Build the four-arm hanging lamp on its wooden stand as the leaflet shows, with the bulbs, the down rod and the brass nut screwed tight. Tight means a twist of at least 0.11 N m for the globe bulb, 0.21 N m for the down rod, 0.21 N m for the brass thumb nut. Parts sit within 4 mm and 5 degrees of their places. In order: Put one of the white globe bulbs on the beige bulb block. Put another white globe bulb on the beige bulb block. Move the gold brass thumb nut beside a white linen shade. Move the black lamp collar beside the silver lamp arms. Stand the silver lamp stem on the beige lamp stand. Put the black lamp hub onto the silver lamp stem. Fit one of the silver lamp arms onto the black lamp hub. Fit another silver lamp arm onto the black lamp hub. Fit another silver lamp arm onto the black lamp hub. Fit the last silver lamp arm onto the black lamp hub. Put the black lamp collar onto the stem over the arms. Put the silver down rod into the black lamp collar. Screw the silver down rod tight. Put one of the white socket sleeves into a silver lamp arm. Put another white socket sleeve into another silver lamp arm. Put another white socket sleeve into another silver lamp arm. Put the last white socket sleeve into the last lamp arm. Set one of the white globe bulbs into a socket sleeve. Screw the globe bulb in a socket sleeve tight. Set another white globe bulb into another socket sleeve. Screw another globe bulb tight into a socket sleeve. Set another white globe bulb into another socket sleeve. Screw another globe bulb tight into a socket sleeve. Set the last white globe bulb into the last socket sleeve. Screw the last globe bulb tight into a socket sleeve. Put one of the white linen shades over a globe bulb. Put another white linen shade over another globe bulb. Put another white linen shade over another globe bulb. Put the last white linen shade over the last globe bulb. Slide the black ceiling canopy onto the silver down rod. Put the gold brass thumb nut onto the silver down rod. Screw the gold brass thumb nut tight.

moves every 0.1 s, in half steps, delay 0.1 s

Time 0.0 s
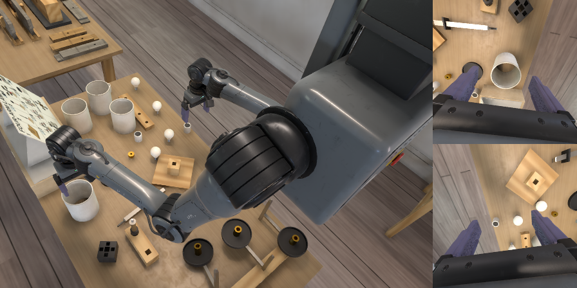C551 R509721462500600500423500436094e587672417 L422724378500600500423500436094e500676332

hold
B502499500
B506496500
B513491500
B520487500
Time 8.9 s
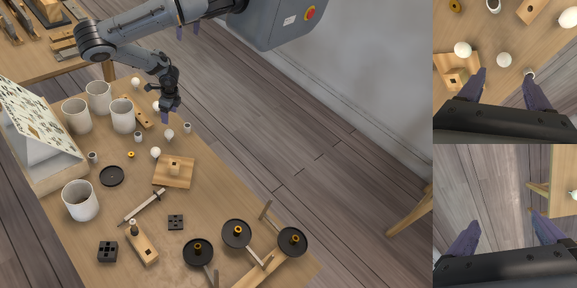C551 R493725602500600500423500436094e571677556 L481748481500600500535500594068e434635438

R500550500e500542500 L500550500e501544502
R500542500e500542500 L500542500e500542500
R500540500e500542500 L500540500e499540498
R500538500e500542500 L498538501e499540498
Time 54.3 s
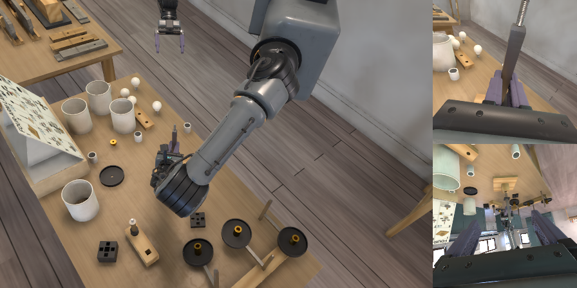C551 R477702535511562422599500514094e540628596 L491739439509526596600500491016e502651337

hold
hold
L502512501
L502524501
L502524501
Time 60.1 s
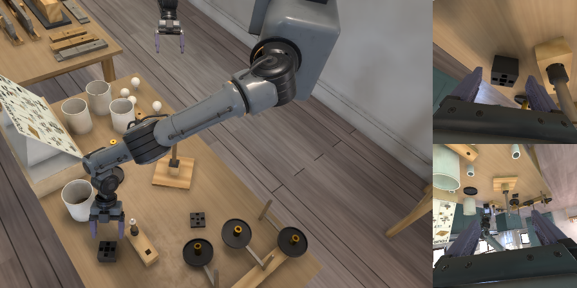C551 R477702535511562422599500514094e540628596 L441771356502588453600500504081e479650369

L503544469e518542508
L504550467e520552514
L503544475
L499526487
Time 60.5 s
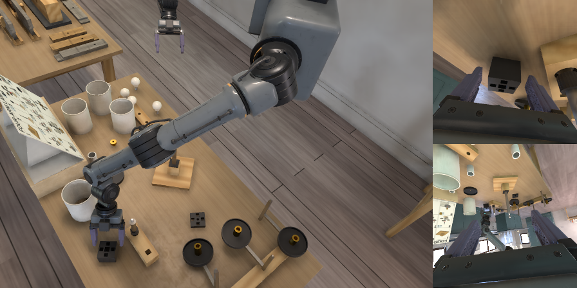C551 R477702535511562422599500514094e540628596 L441780350502588453600500504081e483660372

hold
L498500499
L498500499500498500460
L500500500500498500460
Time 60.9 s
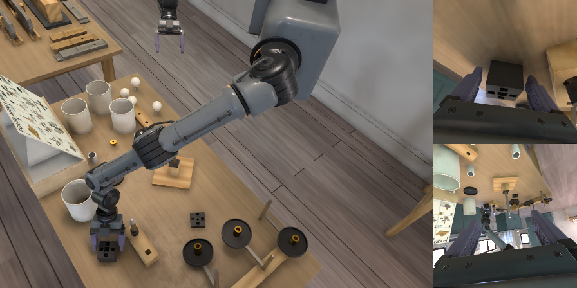C551 R477702535511562422599500514094e540628596 L441782349502588453600500504081e483661373

L502500501500500500460
L500500500
L500500500500500500460
L500500500500500500490
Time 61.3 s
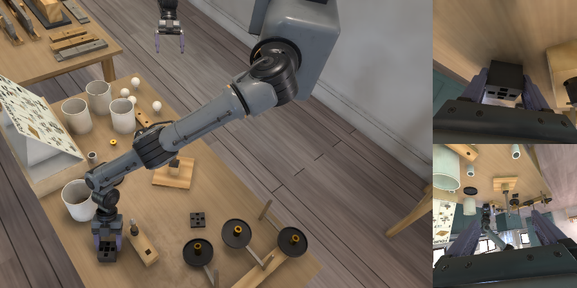C551 R477702535511562422599500514094e540628596 L441782349502588453600500505058e483661373

L500500500500500500490
L500500500500500500490
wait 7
L498500499
hold
hold
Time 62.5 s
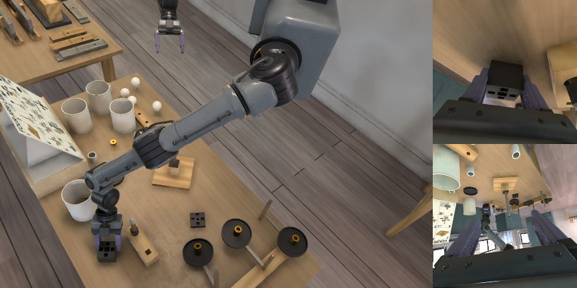C551 R477702535511562422599500514094e540628596 L441782349502588453600500505058e483661373

hold
L499474502
L500446504500498500500
L493426510500490500500
L493416525500482500500
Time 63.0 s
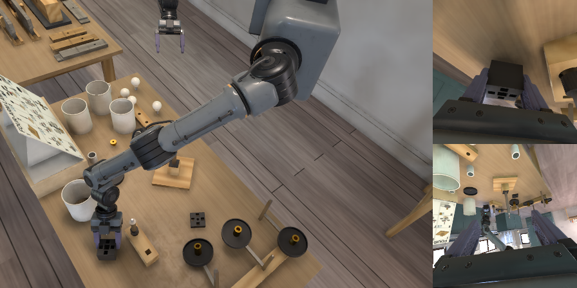C551 R477702535511562422599500514094e540628596 L441774349503588453600500506058e481652366

L492404542500474500500
L491394549498468499500
L489388550499466497500
L490388552501466498500e475438513
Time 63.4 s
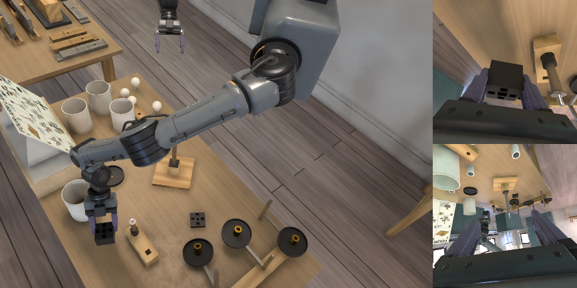C551 R477702535511562422599500514094e540628596 L439753359512588455597500526058e477641364

L490388552498466499500e471424524
L491388553498466499500e469412534
L495390559498466499500e473408540
L501394566498464499500e478414543
